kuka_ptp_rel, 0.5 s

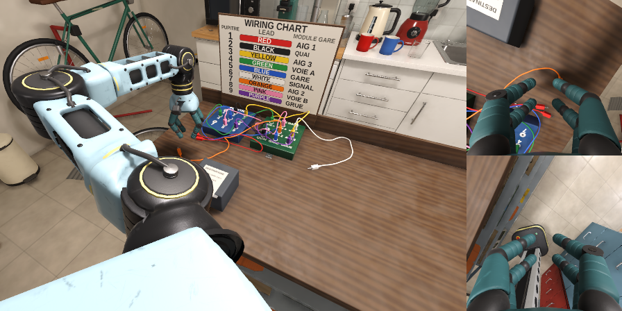R joints 116 72 -100 119 -76 99 -29, 396 -285 195, 0 0 -100, -23 -97 0, 25, tips 19 -20 131, 19 20 131, -19 20 131, -19 -20 131. L joints 76 124 -83 91 -80 91 120, 174 647 112, -6 -9 -99, -89 46 1, 24, tips 18 20 132, 19 -20 131, -19 -20 131, -19 21 131. Torso joints 679. Base. Head 66 44. Camera 84 76 534, 29 66 -69, 92 -40 0

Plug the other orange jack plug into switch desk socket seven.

R: GRIP(24.5)
L: PTP_REL {A1 1.02, A2 4.65, A3 -9.62, A4 2.96, A5 -3.22, A6 -12.44, A7 15.51}
L: GRIP(24.7)
